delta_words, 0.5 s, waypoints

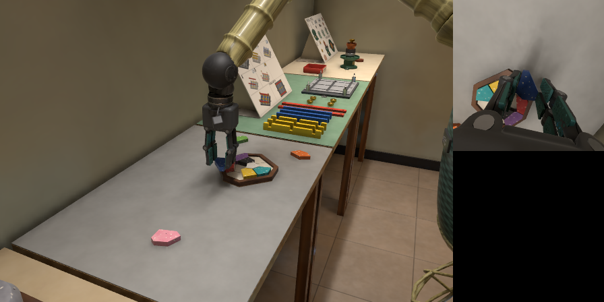R -18 440 919, 0 100 0, -93 -1 37, 41. Camera 517, 0 42 91, 100 1 0

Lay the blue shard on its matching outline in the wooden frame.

R right 36 down 20 away 16 ccw 31 close 4
